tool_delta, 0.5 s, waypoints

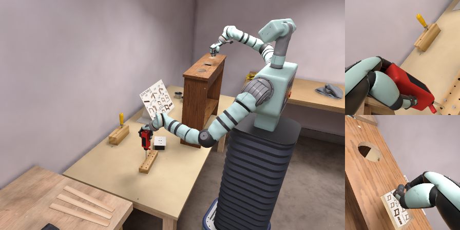R 314 447 1735, 0 100 0, -100 0 -4, 0, tips 29 54 86, 17 35 54, 5 34 53. L -126 813 1213, -10 99 5, 86 11 -50, 37, tips 12 -14 105, 17 -63 105, 3 -63 105. Base. Camera 1787, 2 47 88, 100 -4 0

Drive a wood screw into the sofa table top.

R500500500t500501500i500500500m500500500 L517501513501501505485t501471492i500512498m500511497 B500500500
